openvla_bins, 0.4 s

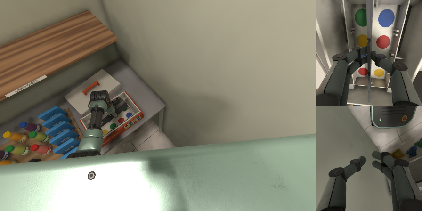R 224 286 787, -2 31 95, -99 9 -5, 12, tips 0 -15 146, 12 14 147, -12 14 147. L -287 47 878, -2 36 93, 61 74 -27, 0, tips 0 9 144, 12 -6 144, -12 -5 145. Base. Camera 1686, 0 -44 -90

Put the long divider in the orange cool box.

128 128 128 128 128 128 24 128 128 128 128 128 128 128 128 128 131 131 133 122 121 131 0 128 128 128 128 128 128 128 128 128 128 128 128
